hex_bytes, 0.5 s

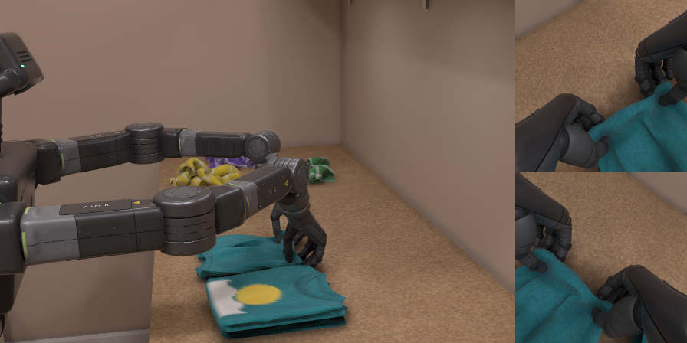R 53 555 1281, -40 91 12, 88 34 34, 5, tips 17 42 122, 21 62 125, 4 63 124, -13 60 122, -27 61 109. L 35 555 1392, -32 91 -27, -94 -34 -2, 5, tips 16 -42 121, 21 -62 125, 4 -63 124, -12 -60 121, -28 -62 109. Base. Camera 576, -1 27 96, 100 4 0

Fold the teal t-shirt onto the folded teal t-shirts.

83978D71C7BD8017EEFFF7F87EB8068067EE7F88007F48008008008007FF7EC80083788771F8558007FBFFF7F581A808800800800800800800800800800800800800800800800
